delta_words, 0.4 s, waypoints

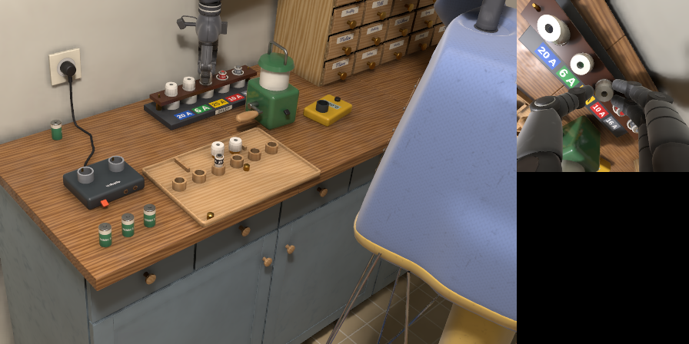R -66 863 1707, 0 100 0, -1 0 100, 30, tips 0 -27 176, 15 25 178, -15 26 178. Camera 1817, 5 57 82, 100 -9 0

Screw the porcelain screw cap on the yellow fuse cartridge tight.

R right 1 down 2 away 1 ccw 15 close 1t500501500i500500500m500500500
